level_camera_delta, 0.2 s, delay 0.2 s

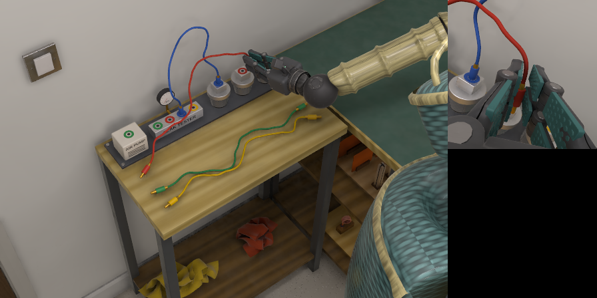R 52 1232 1358, -71 17 68, 65 -20 73, 12. Camera 1389, -2 76 65, 100 2 0

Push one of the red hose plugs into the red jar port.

R488513518501519524488
